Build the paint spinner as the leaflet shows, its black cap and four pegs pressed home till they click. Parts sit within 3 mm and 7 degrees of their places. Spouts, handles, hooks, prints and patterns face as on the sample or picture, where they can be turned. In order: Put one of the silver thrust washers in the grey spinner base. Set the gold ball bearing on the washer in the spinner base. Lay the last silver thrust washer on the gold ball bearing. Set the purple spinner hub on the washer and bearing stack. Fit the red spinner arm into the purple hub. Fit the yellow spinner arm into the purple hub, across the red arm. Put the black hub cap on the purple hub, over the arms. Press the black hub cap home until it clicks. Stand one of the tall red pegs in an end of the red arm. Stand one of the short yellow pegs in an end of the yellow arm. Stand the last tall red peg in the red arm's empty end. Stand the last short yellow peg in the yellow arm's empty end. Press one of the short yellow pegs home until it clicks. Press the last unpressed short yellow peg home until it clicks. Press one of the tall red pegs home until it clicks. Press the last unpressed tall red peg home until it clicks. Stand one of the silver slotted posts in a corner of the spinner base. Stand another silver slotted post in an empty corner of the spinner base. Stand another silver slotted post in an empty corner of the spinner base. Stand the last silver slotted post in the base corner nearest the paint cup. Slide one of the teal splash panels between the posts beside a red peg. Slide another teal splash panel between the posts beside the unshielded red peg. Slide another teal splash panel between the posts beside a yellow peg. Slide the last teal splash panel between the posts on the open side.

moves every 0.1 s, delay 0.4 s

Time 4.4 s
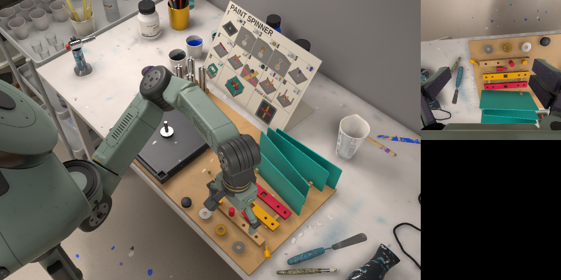C553 R516738371500600500438500578120e471705444

hold
R499499502
R497497504
R493503510500499500500
R489515517500498500460
R485528524500498500460
R482537528500498500460
R481542529500498500460
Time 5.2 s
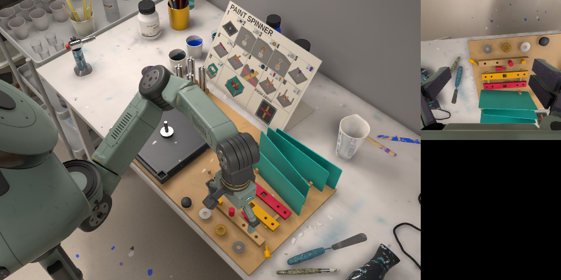C553 R515737372500600500438500578120e470705444

R480545529500497501460
R481544528500497501460e468524524
R482545528500498500466e460512520
R484544525500498500500e462510517
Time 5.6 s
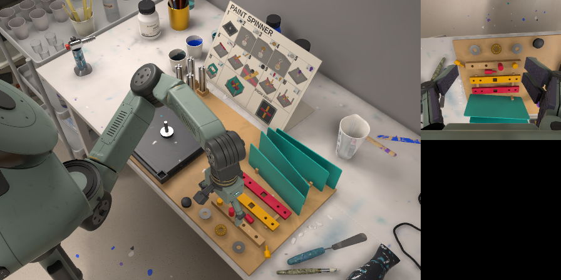C553 R508750382500600500435500576098e463711453

R486541521e471516513
R491534514500499500500
R495525507
R498513502
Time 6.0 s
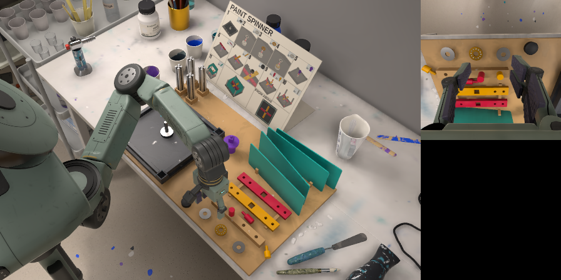C553 R501769393500600500433501574061e448721464

R500505500
hold
hold
R500500500
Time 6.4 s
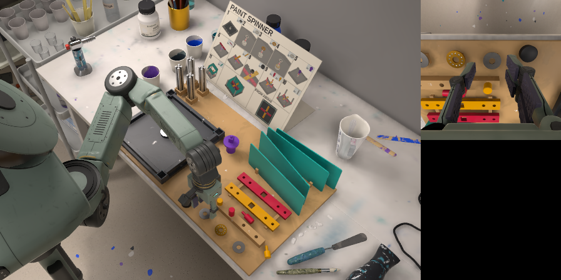C553 R497781398500600499432501573050e440728468

R500505500
R500511500
R500515499
R500515499
R500510500
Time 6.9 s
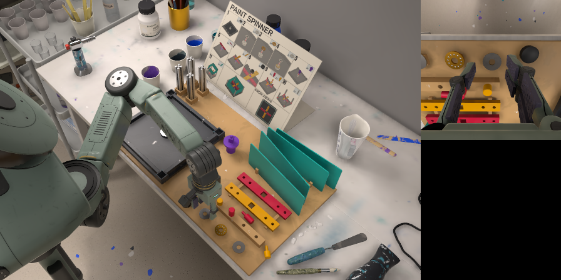C553 R497782398500600500432500573050e440728468

R500505501501500500500
hold
hold
hold
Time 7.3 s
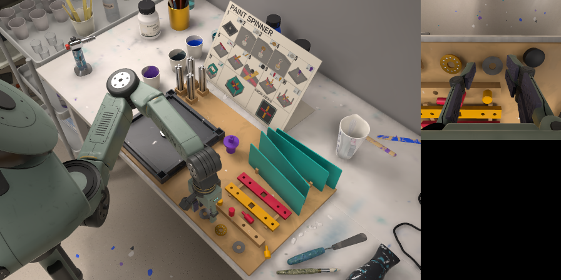C553 R497787398500600500432500573050e440730468

R500500500500500500475
hold
hold
hold
hold
